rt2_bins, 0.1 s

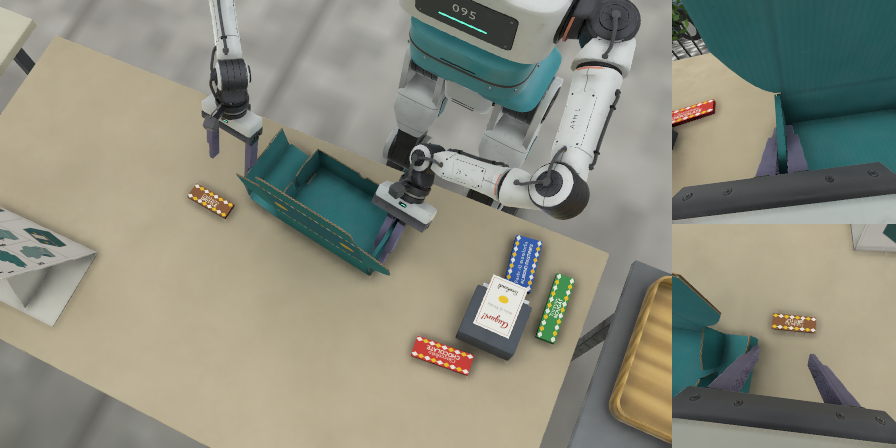R 512 -362 864, 34 -2 -94, -5 -100 0, 90. L 530 31 804, 76 -4 -65, -5 -100 0, 9. Base. Camera 912 286 2275, -26 -24 -94, -52 85 -7

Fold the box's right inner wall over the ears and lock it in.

0 128 139 127 128 128 128 76 128 128 128 128 128 128 242 128 128 128
